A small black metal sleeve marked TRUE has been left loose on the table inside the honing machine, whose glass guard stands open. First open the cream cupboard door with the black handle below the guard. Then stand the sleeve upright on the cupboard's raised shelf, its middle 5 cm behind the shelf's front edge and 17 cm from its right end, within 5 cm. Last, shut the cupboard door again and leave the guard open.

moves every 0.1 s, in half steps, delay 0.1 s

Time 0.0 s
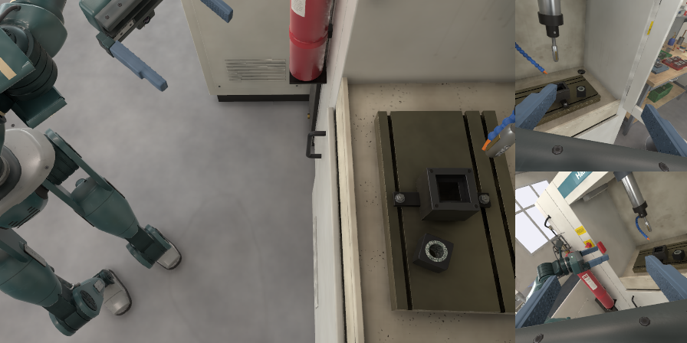C566 R413571280584507554550531419110e350624203 L474596330575530441436509424110e411614426

hold
R500506500 L500506500
R500518500e500518500 L500518500e500518500
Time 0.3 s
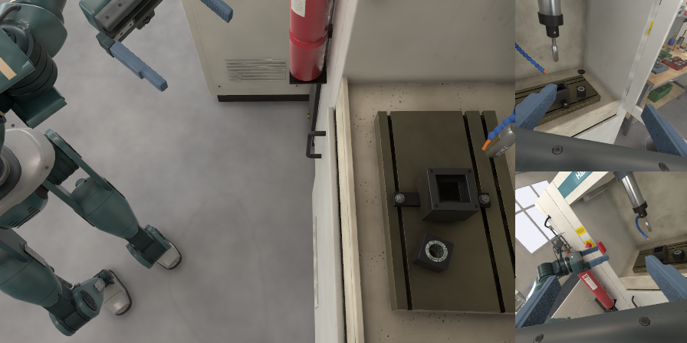C566 R413571280584507554550531419110e350624203 L474597330575530441436509424110e410614426

R500536500e500536500 L500536500e500536500
R502550500e500548500 L500548500e498548500
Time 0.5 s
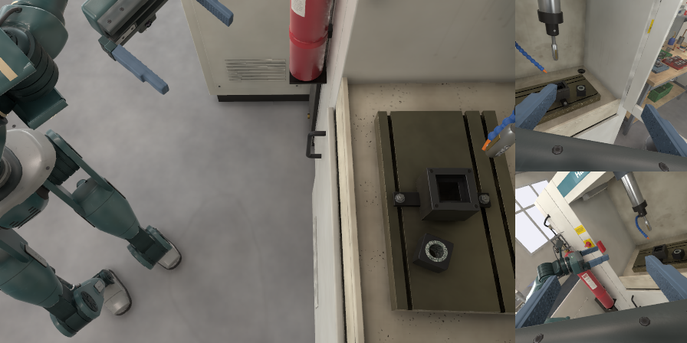C566 R413575280584507554550531419110e350628203 L474601330575530441436509424110e410618426

R500554500e498552498 L500554500e496548501
R500548500e498548500 L500550500e496546501
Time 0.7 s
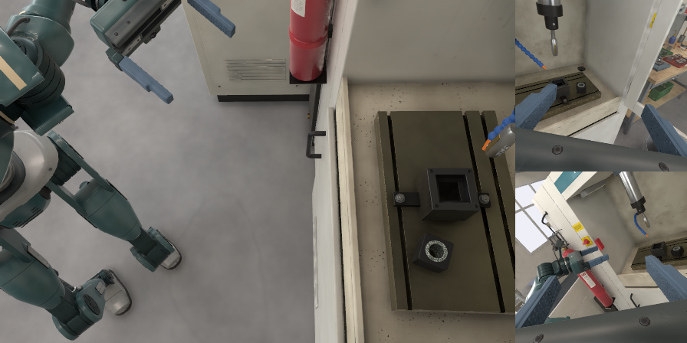C566 R413581280584507554550531419110e350633203 L474606330575530441436509424110e410623426

R500542500e500544500 L500544500e500544500
R500534500e502536500 L500534500e504538499
